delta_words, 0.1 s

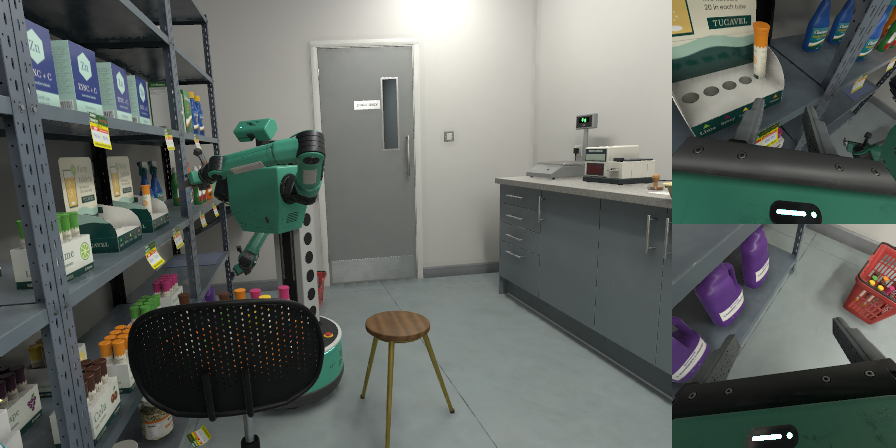R -555 638 2294, -34 57 75, 77 -29 57, 110. L -595 107 1711, -76 33 56, 60 0 80, 46. Base. Camera 1170, -1 17 99, 100 5 0

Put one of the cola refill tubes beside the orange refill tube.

R tipaway 0 L right 29 down 18 near 44 ccw 7 B500500500
